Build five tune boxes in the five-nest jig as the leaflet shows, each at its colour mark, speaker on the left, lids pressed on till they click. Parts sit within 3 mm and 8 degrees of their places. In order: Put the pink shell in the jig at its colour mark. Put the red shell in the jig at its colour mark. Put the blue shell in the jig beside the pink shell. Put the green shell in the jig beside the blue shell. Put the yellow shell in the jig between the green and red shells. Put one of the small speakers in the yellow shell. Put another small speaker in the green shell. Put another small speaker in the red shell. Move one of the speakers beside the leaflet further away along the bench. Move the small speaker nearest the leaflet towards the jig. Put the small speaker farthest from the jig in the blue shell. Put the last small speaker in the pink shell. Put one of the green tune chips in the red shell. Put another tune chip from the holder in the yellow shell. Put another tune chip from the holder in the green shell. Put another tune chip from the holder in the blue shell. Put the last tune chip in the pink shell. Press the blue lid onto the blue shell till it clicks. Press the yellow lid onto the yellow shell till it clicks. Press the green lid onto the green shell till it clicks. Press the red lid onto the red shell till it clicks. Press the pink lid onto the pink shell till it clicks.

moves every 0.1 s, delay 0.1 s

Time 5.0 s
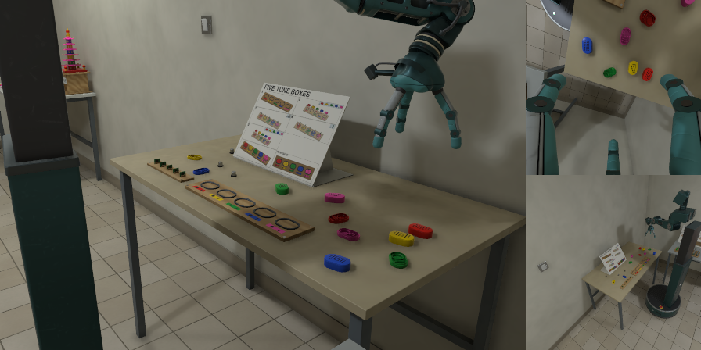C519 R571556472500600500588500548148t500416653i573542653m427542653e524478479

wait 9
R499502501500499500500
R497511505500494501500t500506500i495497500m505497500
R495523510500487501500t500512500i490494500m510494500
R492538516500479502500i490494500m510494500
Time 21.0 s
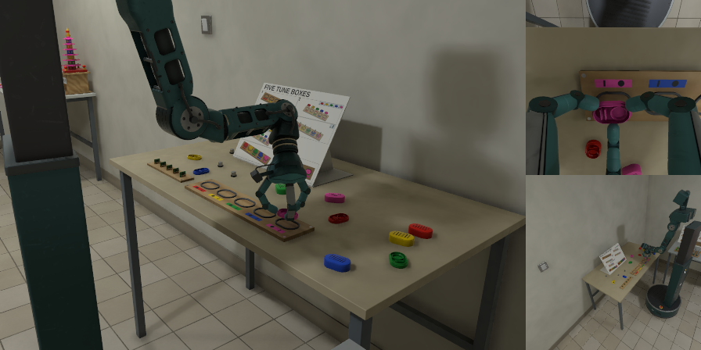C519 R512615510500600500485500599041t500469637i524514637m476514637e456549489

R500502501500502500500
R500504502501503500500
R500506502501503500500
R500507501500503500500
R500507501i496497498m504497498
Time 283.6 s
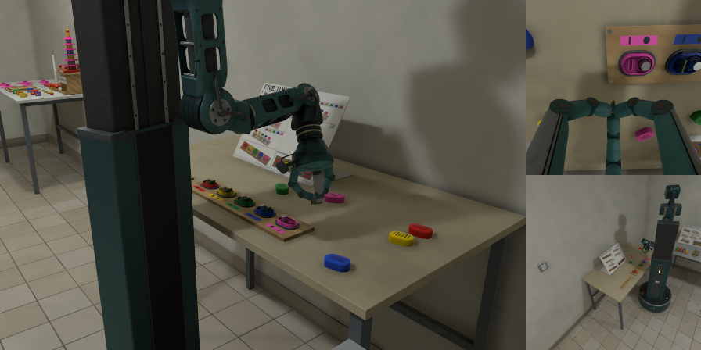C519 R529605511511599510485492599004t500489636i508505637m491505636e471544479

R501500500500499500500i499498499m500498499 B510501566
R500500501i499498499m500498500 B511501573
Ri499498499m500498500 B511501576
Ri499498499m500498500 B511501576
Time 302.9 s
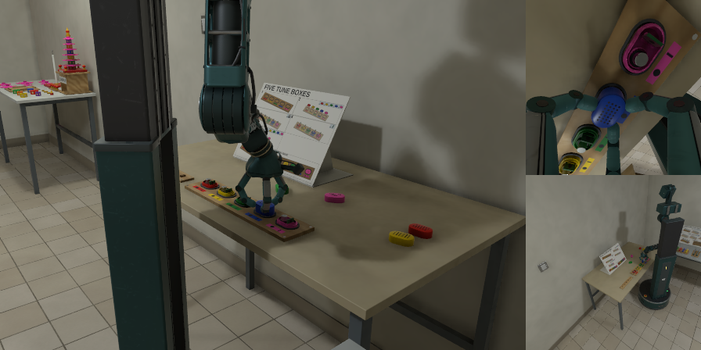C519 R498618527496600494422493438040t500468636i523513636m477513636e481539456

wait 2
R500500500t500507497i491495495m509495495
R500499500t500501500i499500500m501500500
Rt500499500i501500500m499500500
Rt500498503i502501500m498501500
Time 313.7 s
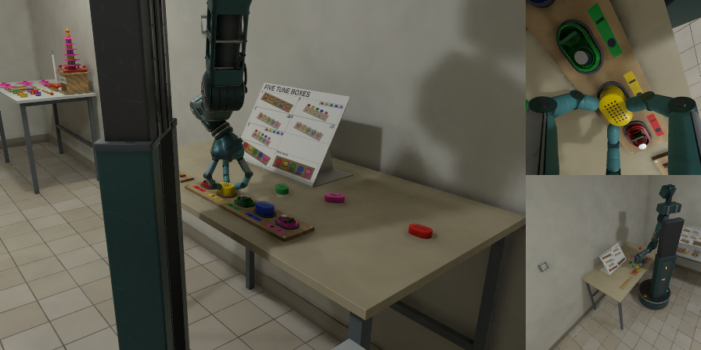C519 R473617564498600499407499537042t500469637i524514637m475514637e475539511

hold
hold
hold
hold
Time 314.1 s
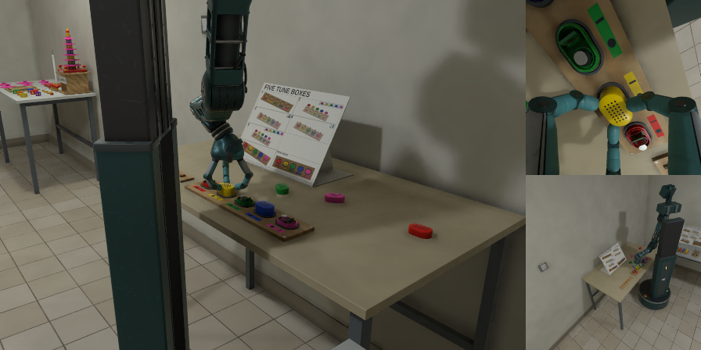C519 R473618564498600499407499537042t500469637i524514637m475514637e475539511

R500503500
R500505500t500509495i489493494m512492493
R500507500t500513493i483490490m517489490
R500507499t500513493i482489490m517489490
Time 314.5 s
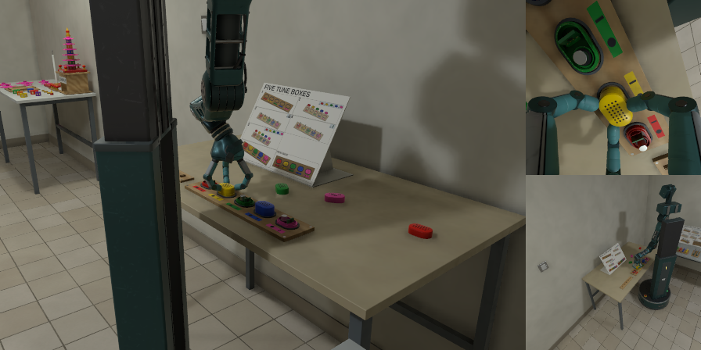C519 R473618564498600499407499537041t500469636i525514636m476514636e475539511

R500506499i482489490m516489490
hold
R500503500m516489491
R500500499
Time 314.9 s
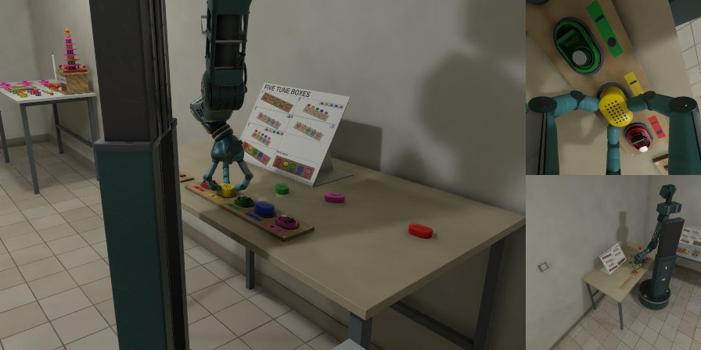C519 R473619564498600499407499537041t500470636i525515636m476514636e475539511

R500496499
R500493499
R500491500
R500492499
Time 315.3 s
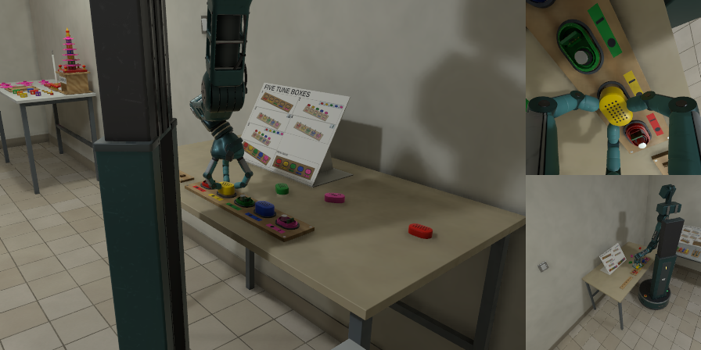C519 R473617564498600499407499537041t500470636i525515637m476514637e476540510

hold
R500499500
hold
hold
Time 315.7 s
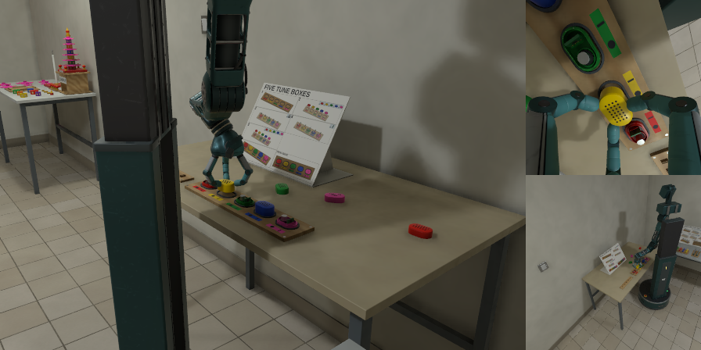C519 R473615563498600499407499537041t500470636i525515637m476514637e476540510

hold
R500502500500499500500
R500505500
R500507500500499500500
R500507500
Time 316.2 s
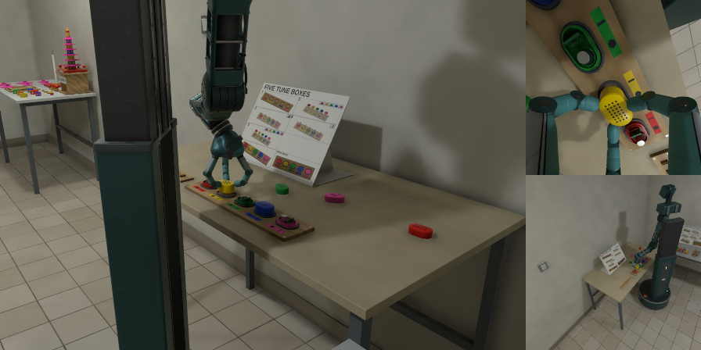C519 R473616564499600499407499536041t500470636i525515637m476514637e476540510

R500505500
R500503500
hold
hold
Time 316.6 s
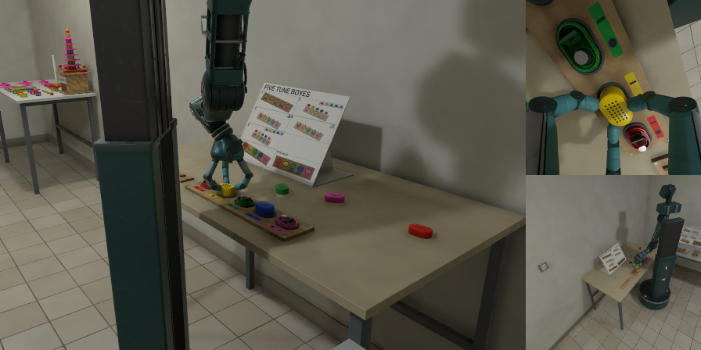C519 R473618564498600499407499536041t500470636i525515636m476514637e475539511

Rt500510495i486491493m513492492
R500500500t500503498i495497498m505497498
Rt500500501i500500501m499500500
Rt500498502i501501500m499501500
Rt500498503i502501500m498501500
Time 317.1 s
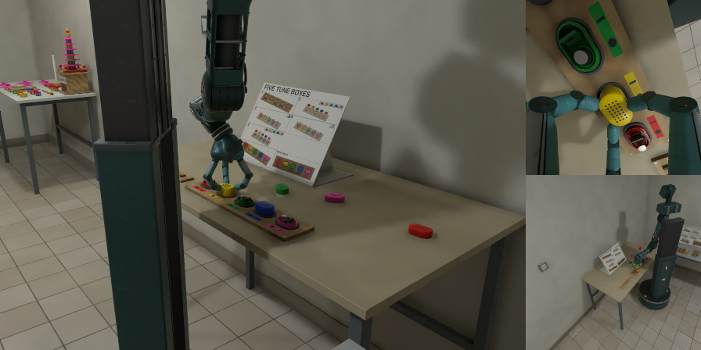C519 R473618564498600499407499536042t500470636i526515637m476514637e475539511

R500500500t500497504m497501500
Rt500496506i505503505m494503502
Rt500497503m493504505
Rt500498500m495503504
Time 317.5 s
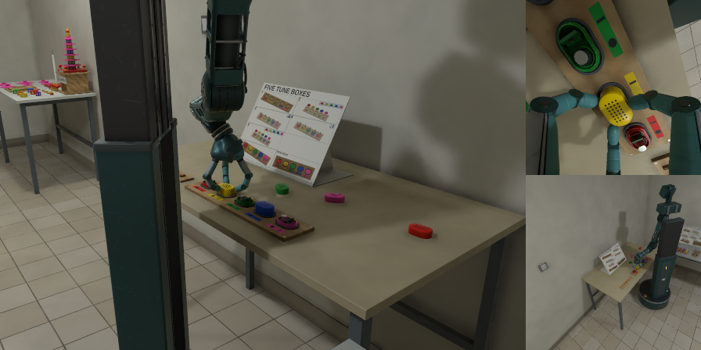C519 R473618564498600499407499536051t500465642i529517639m472516638e475539511

Rt500499499m498501503
R500498500
R500494500
R500490499
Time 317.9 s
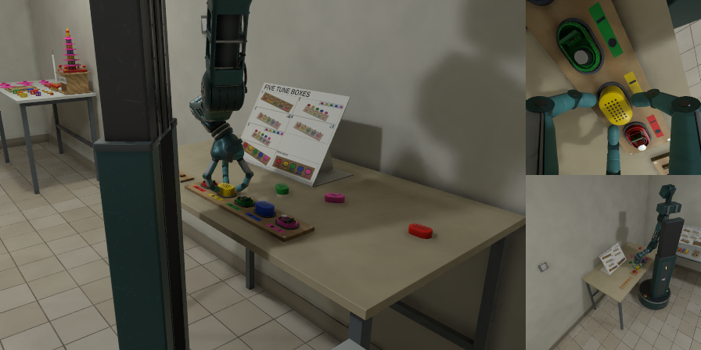C519 R473617564498600499407499536056t500464642i532518642m468518642e475539511

R500487499
R504483501500498500500
R511479504499495500500
R526482509499490500500
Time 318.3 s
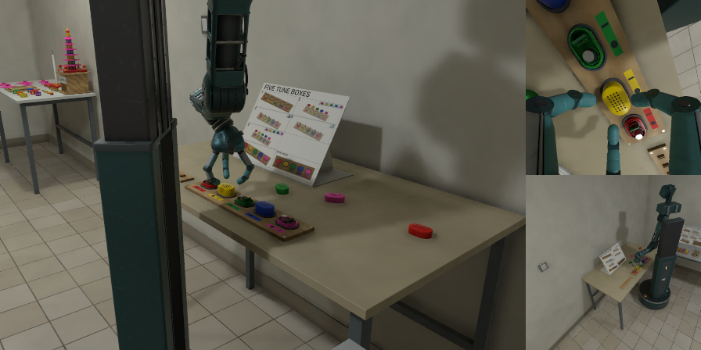C519 R474611564498600499406499534056t500464642i532518642m469518642e476540509

R543490515500484499500
R553496517500480499500
R556498517500479499500
R553503514501481499500
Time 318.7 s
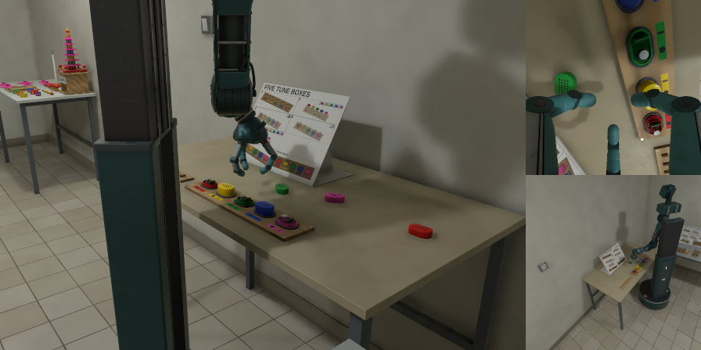C519 R492607570499600497401499510056t500464642i532518642m469518642e480541508

R547509511502483499500
R535515507502486499500
R520517504502491500500
R509513502502496500500
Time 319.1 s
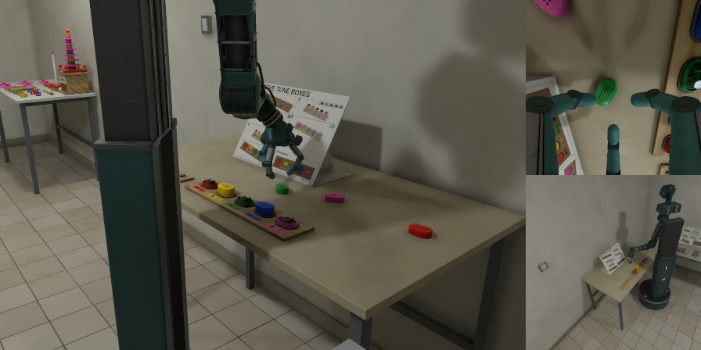C519 R510611574500600498401499488056t500464642i532518642m469518642e486541508

R503506501
hold
hold
hold
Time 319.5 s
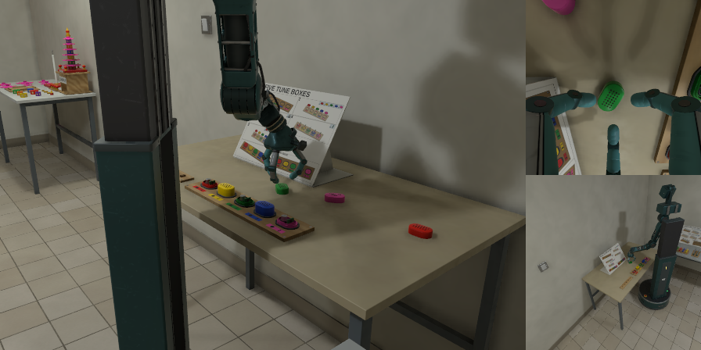C519 R511614574500600500401500486056t500464642i532518642m469518642e486541508

R500501500
R500505500
R500509500
R499512500500499500500
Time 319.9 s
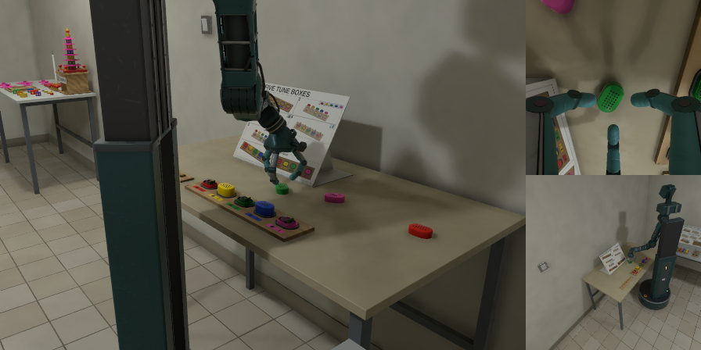C519 R511615574500600500401500486056t500464642i532518642m469518642e486541508

R500513500
R500513500
R500512500
R500509500
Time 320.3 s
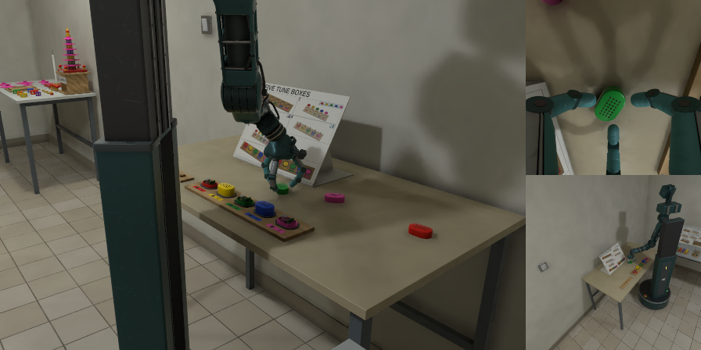C519 R511621574500600500401500485056t500464642i532518642m469518642e487540510

R500506500
hold
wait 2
Rt500506495i496497495m504498495
hold
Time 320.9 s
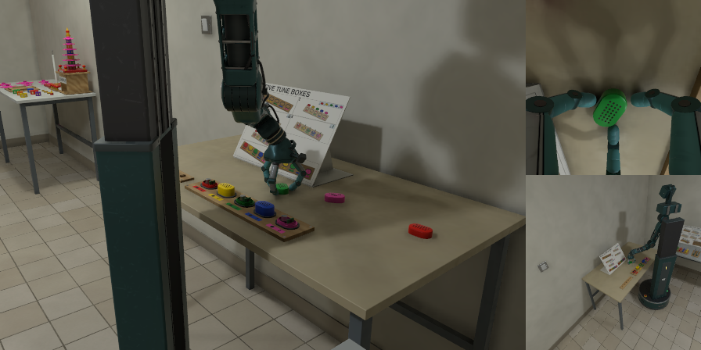C519 R511623574500600500401500485056t500464642i532518642m469518642e487540511

Ri496498495m504498495
Rt500501498i496498498m503498498
Rm503498499
Rt500499500i495497500m505497500
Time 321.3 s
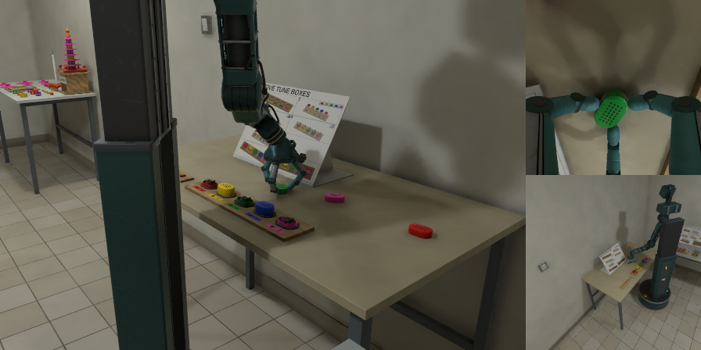C519 R511623574500600500401500485045t500469637i527516637m473516637e487540511

Rt500496504i501500500m502499500
Rt500500501i498499498m502499498
Rt500504499i496498497m503498497
Rt500508495i492495496m507496496
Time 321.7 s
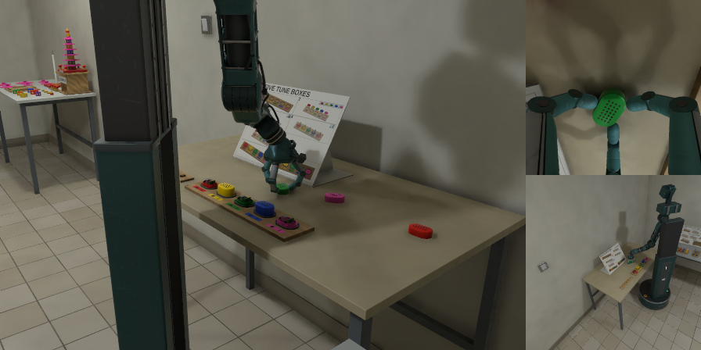C519 R511623574500600500401500485044t500466639i525515636m476514636e487540511

Rt500506496
hold
hold
R500496500
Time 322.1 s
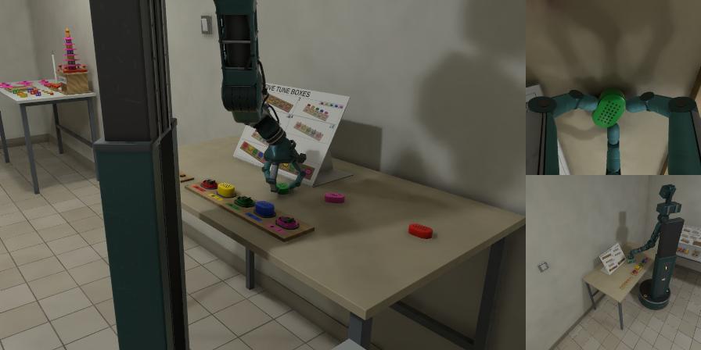C519 R511623574500600500401500485040t500468637i524514636m477513635e487540511

R500492500t500505498
R500488500
R499485499
R496481496500498499500
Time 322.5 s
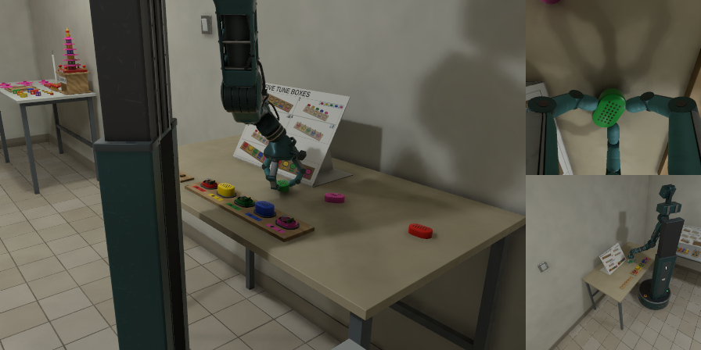C519 R511620574500600500401500485040t500468637i524514636m477513635e486540510

R491479491500495498500
R480477480500490498500
R470478469499485499500
R462485458499480499500
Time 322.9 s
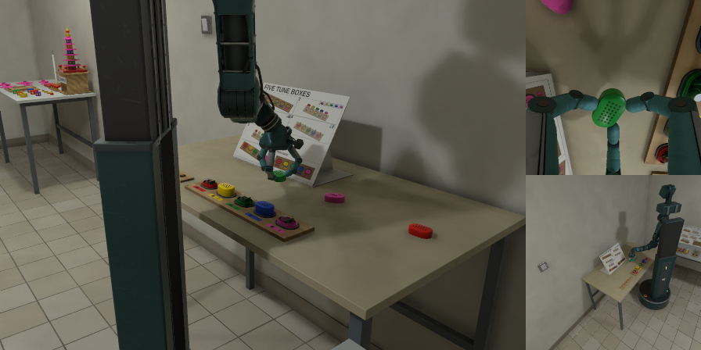C519 R507611570502600500403502477040t500468637i524514636m477513635e484542501

R460494454500478500500
R463501455500479502500
R470506460500481502500
R480512472499486502500
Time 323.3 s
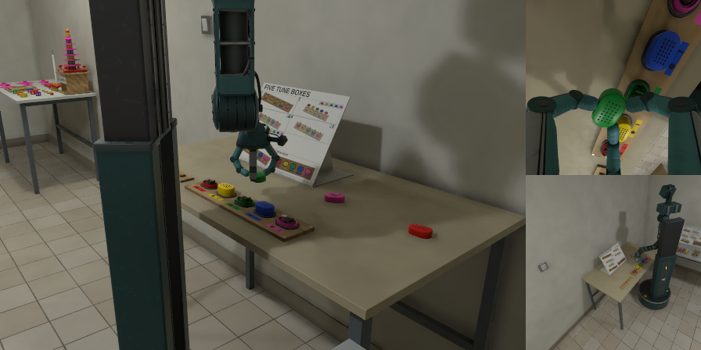C519 R491607552503600501414503450040t500468637i524514636m477513635e484544478

R488515485499491502500t500504499i492496496
R495511494
R498505498500499501500
hold
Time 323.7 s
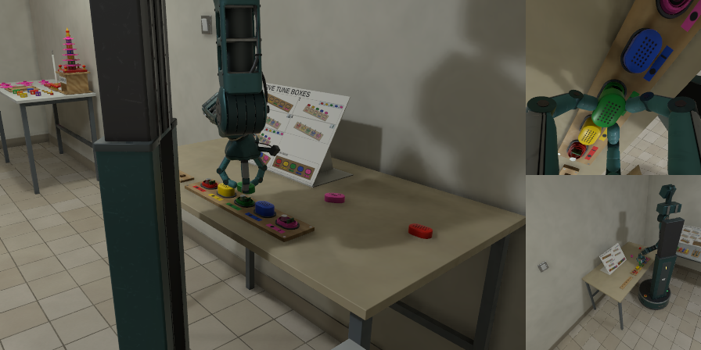C519 R485612544501600500422501438040t500468637i523513636m477513635e487543470

hold
hold
R500502500499500502500
R499505500497501503500
